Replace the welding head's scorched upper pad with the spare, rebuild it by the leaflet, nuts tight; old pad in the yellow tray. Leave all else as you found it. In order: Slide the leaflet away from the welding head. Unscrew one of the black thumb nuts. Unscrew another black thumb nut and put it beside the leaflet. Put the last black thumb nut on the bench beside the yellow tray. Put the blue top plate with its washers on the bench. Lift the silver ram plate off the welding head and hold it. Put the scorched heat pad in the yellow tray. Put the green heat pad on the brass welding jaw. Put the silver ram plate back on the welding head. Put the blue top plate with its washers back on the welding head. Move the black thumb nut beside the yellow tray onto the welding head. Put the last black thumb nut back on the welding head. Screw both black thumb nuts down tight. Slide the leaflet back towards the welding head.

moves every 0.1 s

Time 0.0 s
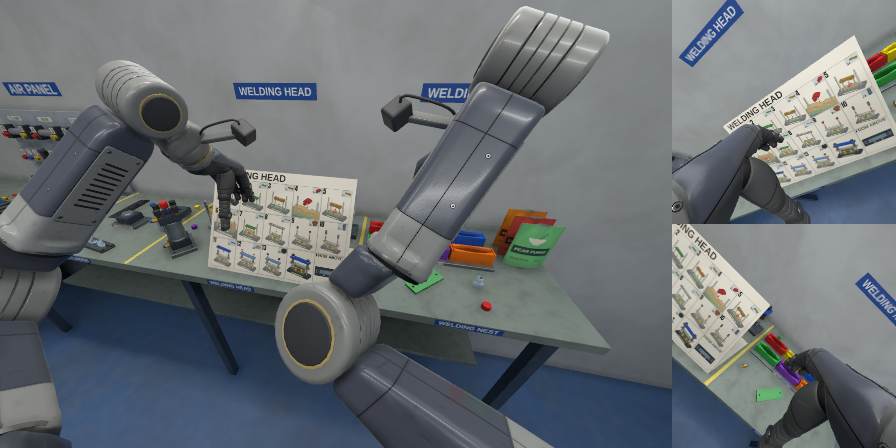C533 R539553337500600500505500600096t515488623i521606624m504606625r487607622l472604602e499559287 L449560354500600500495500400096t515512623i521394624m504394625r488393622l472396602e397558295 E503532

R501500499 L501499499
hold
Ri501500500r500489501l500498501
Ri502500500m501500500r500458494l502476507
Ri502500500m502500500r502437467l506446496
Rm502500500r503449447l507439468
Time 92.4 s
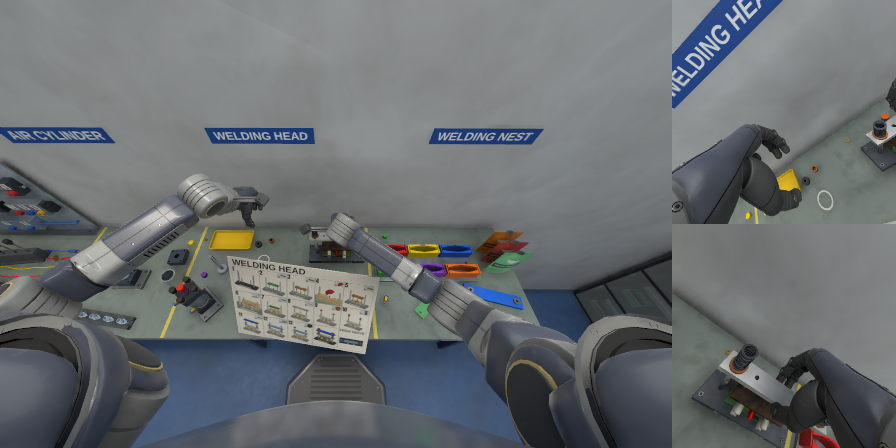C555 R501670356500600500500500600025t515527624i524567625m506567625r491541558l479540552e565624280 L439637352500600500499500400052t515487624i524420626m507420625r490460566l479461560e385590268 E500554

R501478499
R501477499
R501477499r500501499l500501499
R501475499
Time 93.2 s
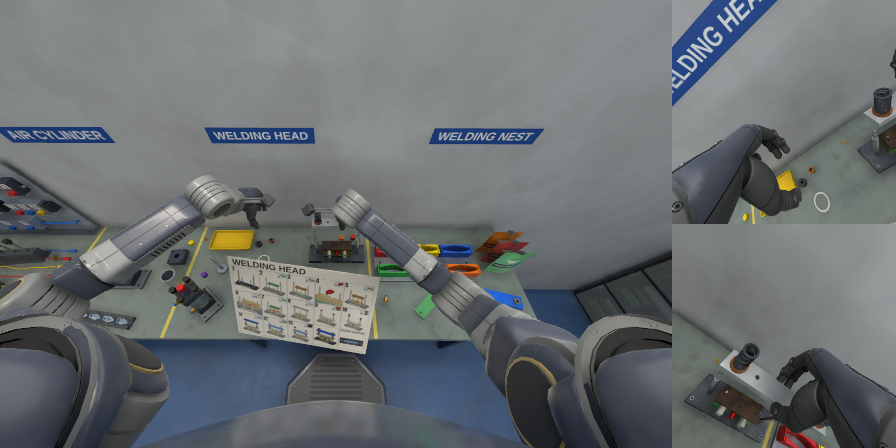C555 R507649356500600501500499600025t515527624i523567625m506567625r490542556l478542551e567622284 L443639353500600500499500400052t515487624i524420626m507420625r490460566l479461560e386592270 E500554

R537484497e520501491 L537511501
R540487497 L545515501
R540488497 L548517501e527512529
R540488497 L549517501e530511530
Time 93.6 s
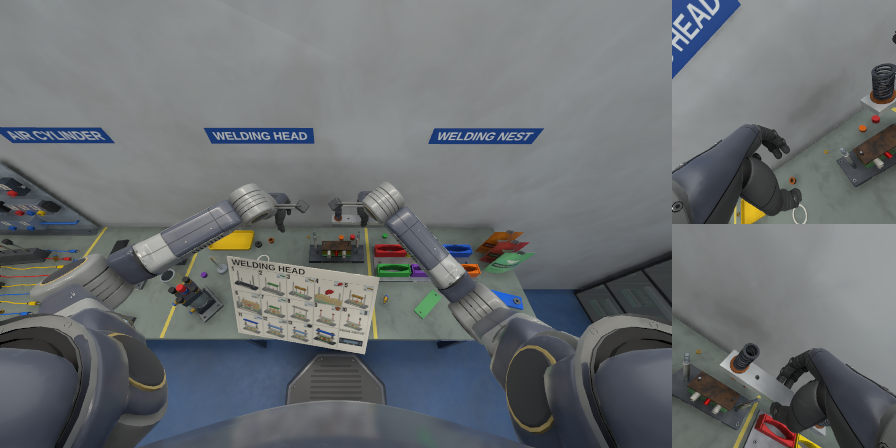C555 R524644355500600500500500600025t515527624i523567625m506567625r490542556l478542551e575623278 L462646354500600499499499400052t515487624i524420626m507420625r490460566l479461560e395597281 E500554

R539488497 L550517502e533511529
R539488497 L549517502e536511527
R539488497 L549517501e537509524
R539488497 L548519501e539509521
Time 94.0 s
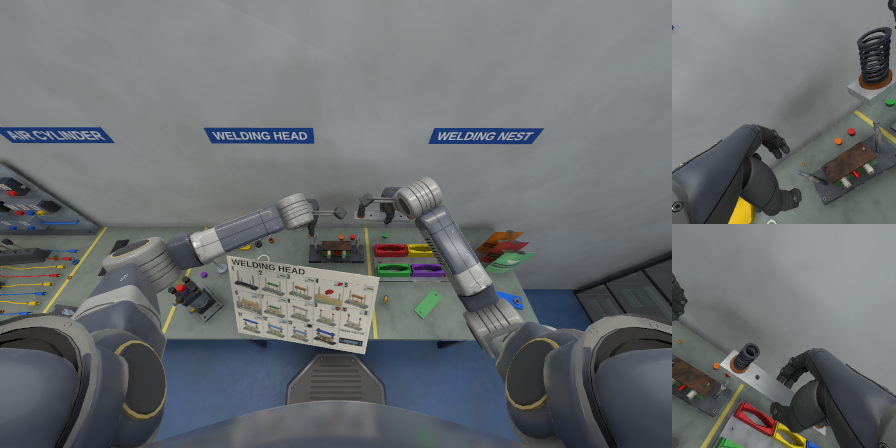C555 R539640354500600500500500600025t515527624i523567625m506567625r490542556l478542551e581624271 L482653355500600499499499400052t515487624i524420626m507420625r490460566l479461560e410601293 E500554

R539487497 L545523501e539509517
R539487497 L538531501e536510511
R538488497 L530537500e531512505
R536488497 L519540500e524512499
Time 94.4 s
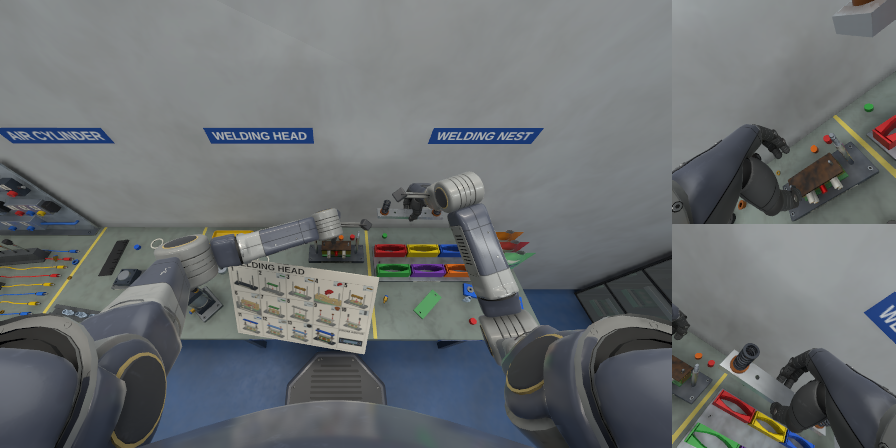C555 R558634353500600500500500600025t515527624i523567625m506567625r490542556l478542551e586624266 L500669356499600499499499400052t515487624i524420626m507420625r490460566l479461560e426606298 E500554

R534488498 L509538499e517511496
R525491498 L502529499e510508496
R515494498 L499518499e505506497
R506496498 L498507499e502502499
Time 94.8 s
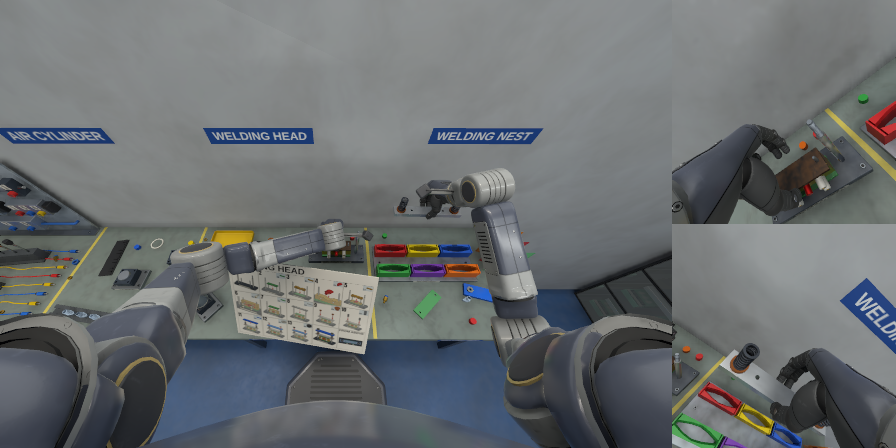C555 R568632353500600500500500600025t515527624i523567625m506567625r490542556l478542551e589622265 L501680356500600499499499400052t515487624i524420626m507420625r490460566l479461560e431610296 E500554

hold
R499498499
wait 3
L499499499
R498498498 L498499499
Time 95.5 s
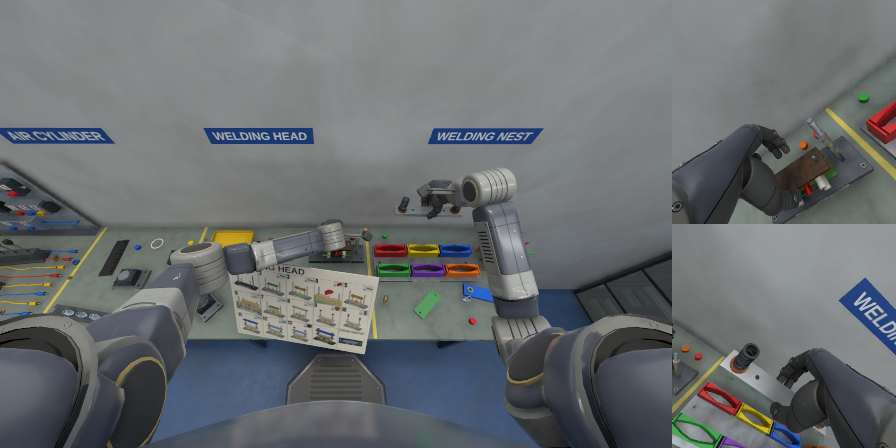C555 R569632353500600500500500600025t515527624i523567625m506567625r490542556l478542551e590622264 L501680356500600500499500400052t515487624i524420626m507420625r490460566l479461560e431610296 E500554

hold
hold
R499499499
hold
L499502499
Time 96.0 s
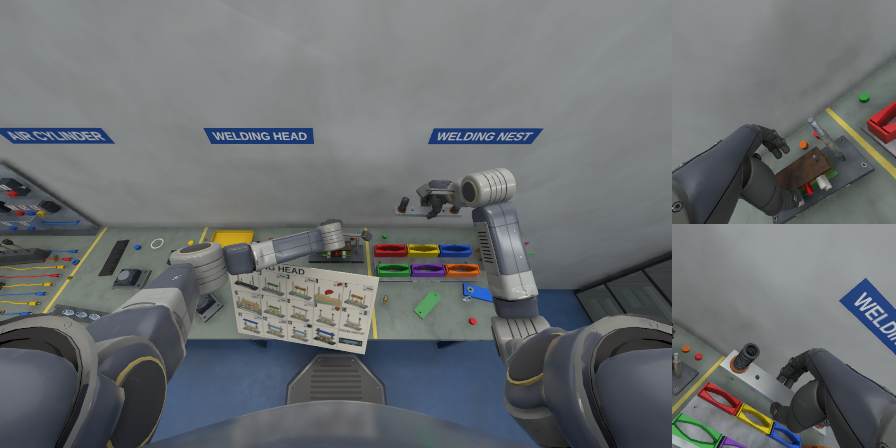C555 R568632353500600500500500600025t515527624i523567625m506567625r490542556l478542551e590622264 L501680356500600500499500400052t515487624i524420626m507420625r490460566l479461560e431610296 E500554

L499507499501499500500
L499511499
L499514499
L499513499
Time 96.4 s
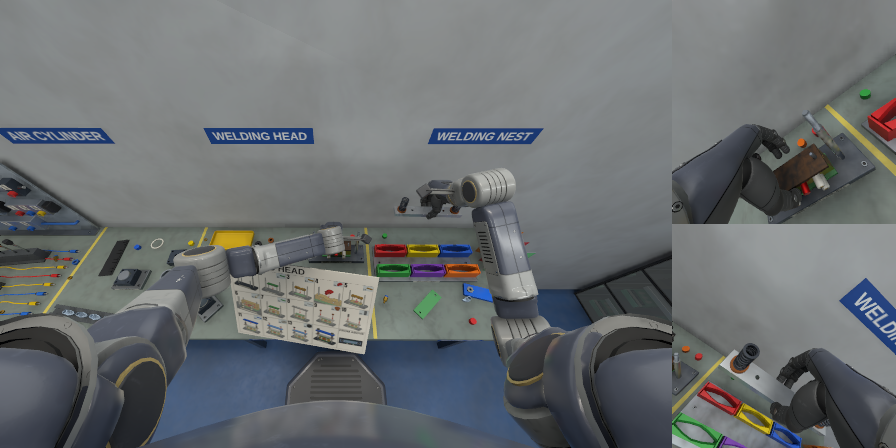C555 R568632353500600500500500600025t515527624i523567625m506567625r490542556l478542551e590622264 L501685356500600500500500400052t515487624i524420626m507420625r490460566l479461560e432612295 E500554

L499509499
L499504499
hold
hold
Lt500495500i499505500m500504500
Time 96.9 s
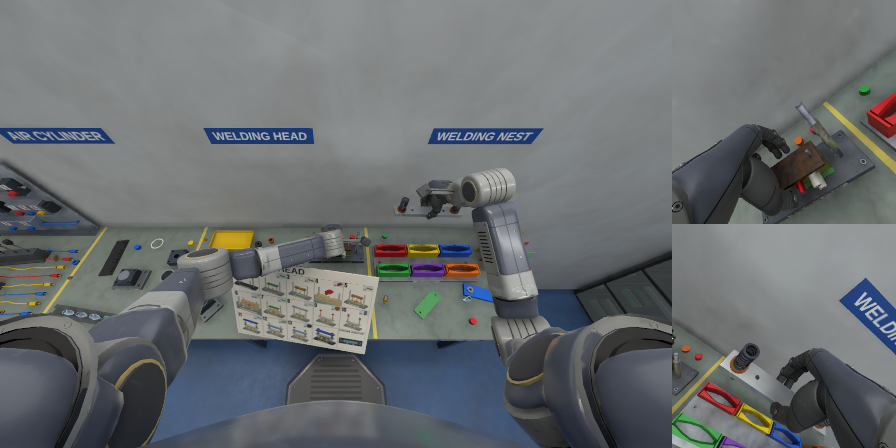C555 R568632353500600500500500600025t515527624i523567625m506567625r490542556l478542551e590622264 L501688356500600500500500400052t515487624i524420626m507420625r490460566l479461560e433612295 E500554

Lt500494500m500505500
Lt500494500i500505500m500505500
Lt500495500i500505500m500505500
Lt500496500i500505500m500505500
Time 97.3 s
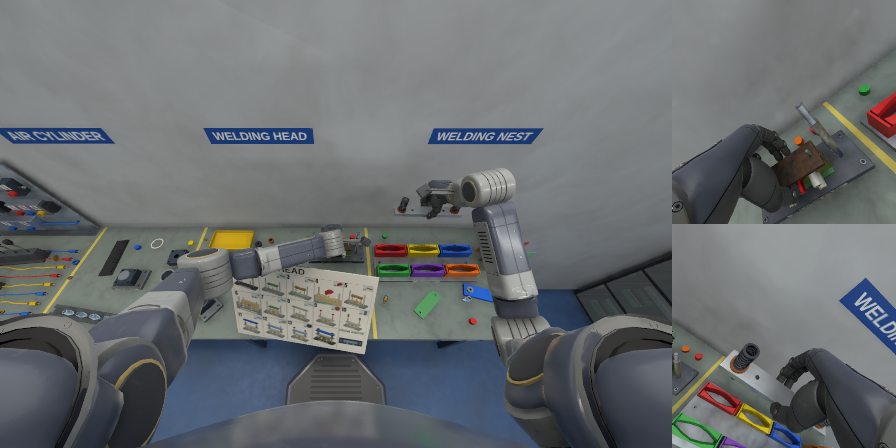C555 R568632353500600500500500600025t515527624i523567625m506567625r490542556l478542551e590622264 L501688356500600500500500400040t515480625i524426626m507426625r490460566l479461560e433612295 E500554

Lt500496500i500506500m500505500
Lt500497499i500502499m500502499
Lt501488497i499505498m500504498r500500498l500499498
Rt501520494r500501499 Lt502480495i499508498m499508497r500500497l501500497
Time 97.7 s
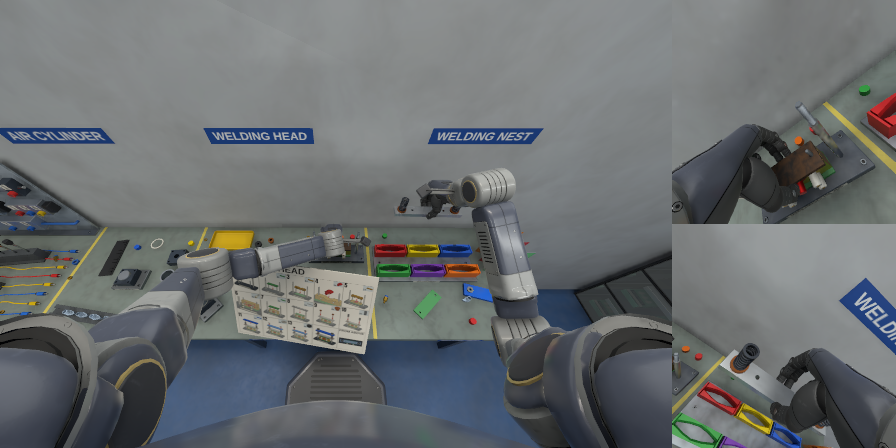C555 R568632353500600500500500600025t515527624i523567625m506567625r490542556l478542551e590622264 L501688356500600500500500400037t515480624i524428625m507428625r490460565l479461559e433612295 E500554

Lt502478494i499510498m499509497l501500497
L499498498t502479495i499511498m499510497r500500497l501499497
L499495498r500500497l501499497
L499491499
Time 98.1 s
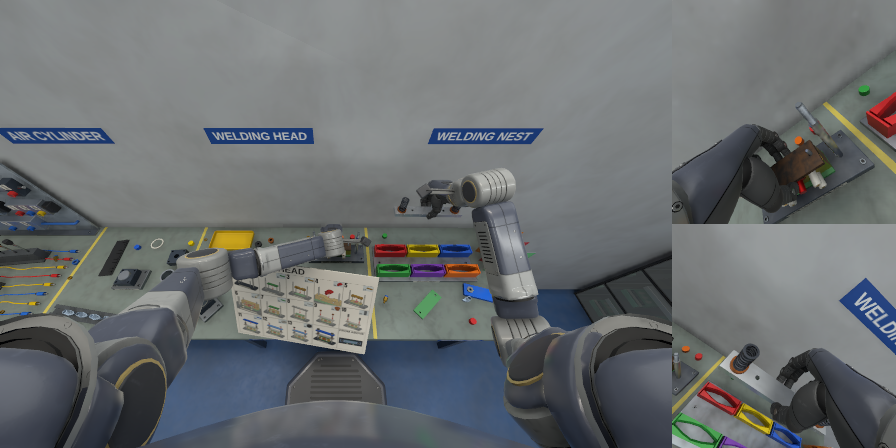C555 R568632353500600500500500600025t515527624i523567625m506567625r490543556l478542551e590622264 L501687356500600500500500400035t515478624i524428625m506428625r490460561l479460555e433612295 E500554

L499488499r500499497l500500498
L499486499e497494505
L499485499m500510497r500499497l500500498
L499482499
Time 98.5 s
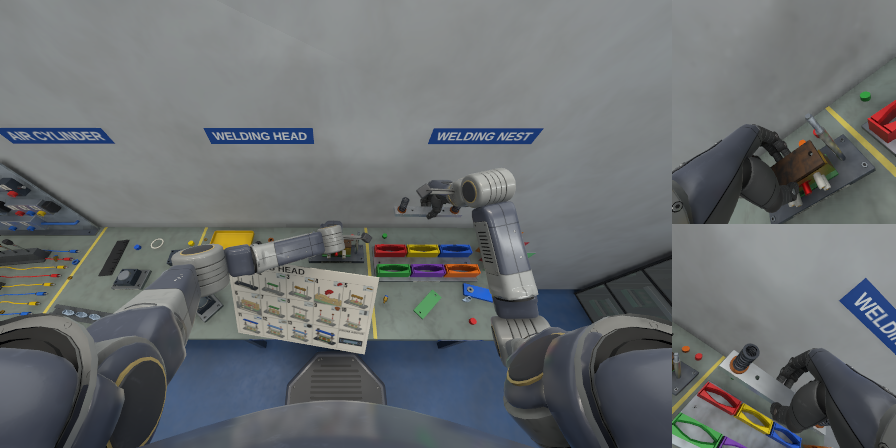C555 R568632353500600500500500600025t515527624i523567625m506567625r490543556l478542551e590622264 L501682356500600501500501400035t515478624i524428625m506428625r490459558l479460553e431610296 E500554

L499473499
L499463499t501479495r500499499l500499499e492488508
L499455498e492485510
L497450498e491484510
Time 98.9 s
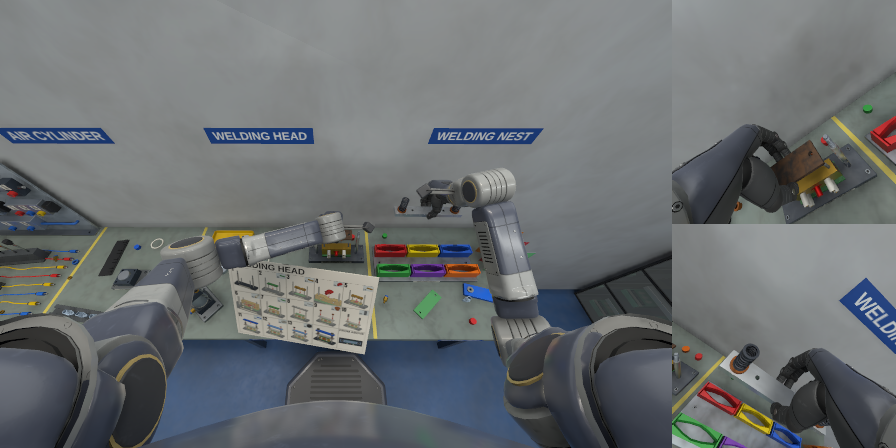C555 R568632353500600500500500600025t515527624i523567625m506567625r490543556l478542551e590622264 L501666356500600501500501400035t515478624i524428625m506428625r490458557l478459551e428606298 E500554

L492449496r499499499l500499499e488483508
L485451494e483484504
L475457491e476487498
L466464488e470490492
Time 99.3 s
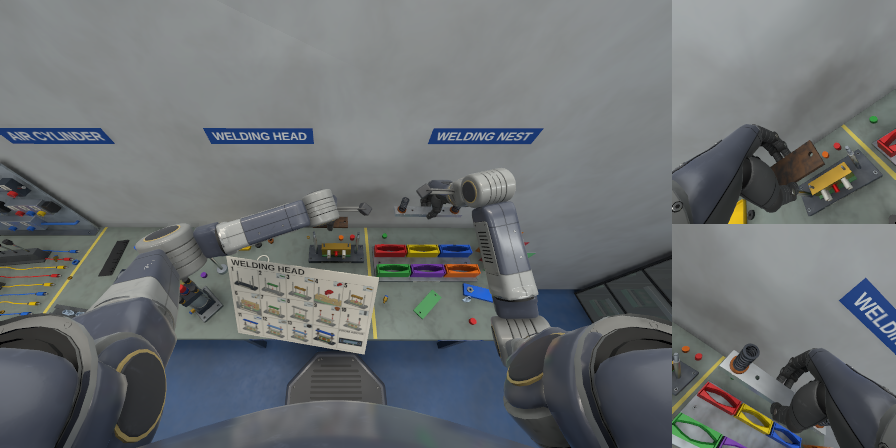C555 R568632353500600500500500600025t515527624i523567625m506567625r490543556l478542551e589622264 L494646354500600501500501400035t515478624i524428625m506428625r490457556l478458551e419600300 E500554

L463472486e468493487
L464480487e471495484
L473487490e479496487
L484493493
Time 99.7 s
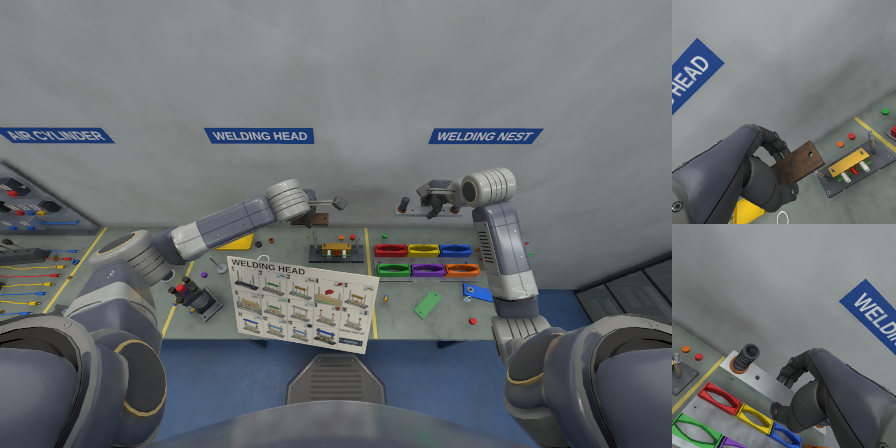C555 R569631353500600500500500600025t515527624i523567625m506567625r490543556l478542551e590622265 L481636349500600501500501400035t515478624i524428625m506428625r490457556l478458551e407597293 E500554

L493497497
hold
hold
hold
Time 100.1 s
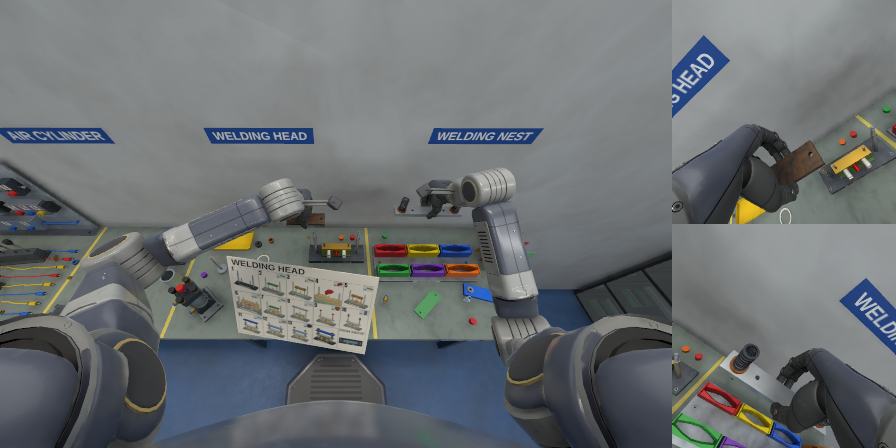C555 R568632353500600500500500600025t515527624i523567625m506567625r490543556l478542551e590622265 L478635348500600500500500400035t515478624i524428625m506428625r490457556l478458551e406597292 E500554

R499498498 B500501500
B500507500
B500518500
B501530500
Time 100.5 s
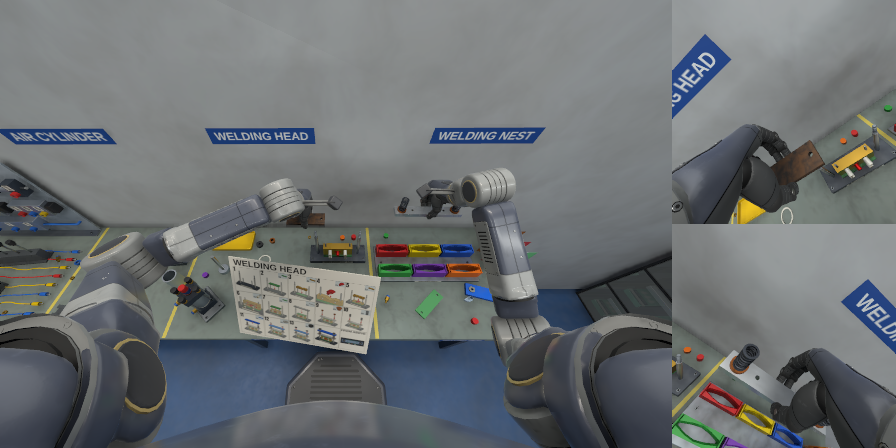C555 R568632353499600500500500600025t515527624i523567625m506567625r490543556l478542551e587622265 L478635348499600500500500400035t515478624i524428625m506428625r490457556l478458551e403597292 E500554

B501541500
B501550501
B501556501
B502559500
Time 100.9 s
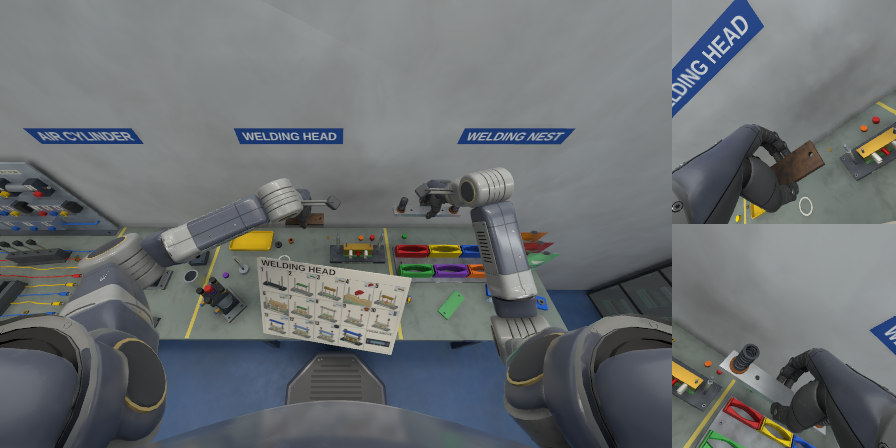C555 R568631353500600500500500600025t515527624i523567625m506567625r490543556l478542551e589622265 L478635348500600500500500400035t514478624i524428625m506428625r490457556l478458551e405597292 E500554

B502559500
B501555500
B501549500
B501542500
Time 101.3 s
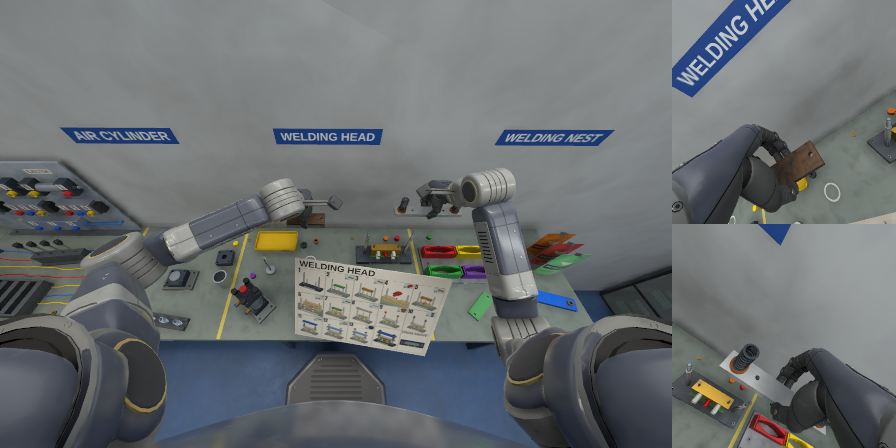C555 R569631353500600500500500600025t515527624i523567625m506567625r490543556l478542551e591622264 L479635348500600500500500400035t514478624i524428625m506428625r490457556l478458551e407597292 E500554

B500532501
B500520501
B500508500
hold
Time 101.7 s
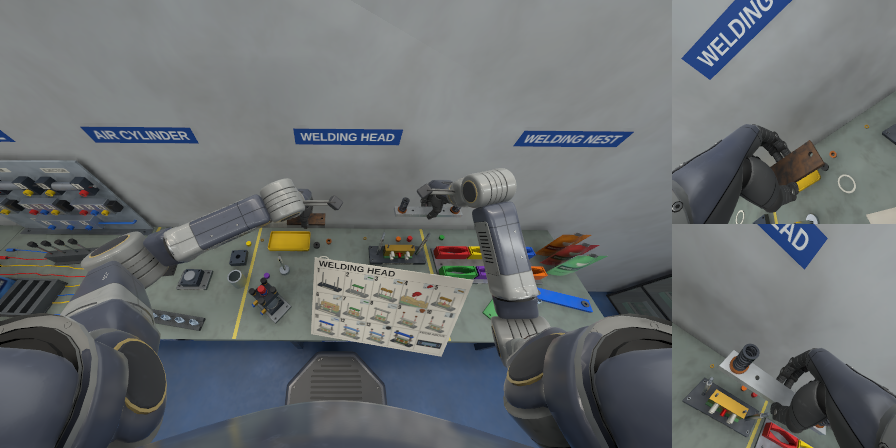C555 R570631353501600500500500600025t515527624i523567625m506567625r490543556l478542551e592622264 L480635348500600500500500400035t514478624i524428625m506428625r490457556l478458551e408597293 E500554

hold
hold
hold
hold
